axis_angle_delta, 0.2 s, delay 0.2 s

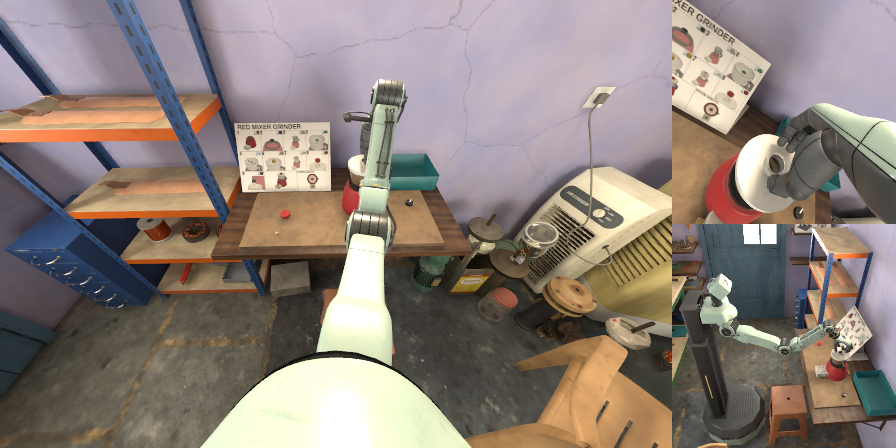R 849 -111 258, 2 2 -100, 100 -5 2, 50, tips 20 21 149, 31 91 150, 8 91 150, -13 48 76. Base. Head 0 46. Camera 111 0 665, 69 0 -72, 0 -100 0

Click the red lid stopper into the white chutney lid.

position: 0.0 0.0 2.0; gripper: 5.2; thumb: 0.0 -0.1 0.0; index: 0.0 0.1 0.0; middle: 0.0 0.1 0.0; ring: 0.0 0.0 0.4
base: 0.0 0.0 0.0
head: -0.1 0.0
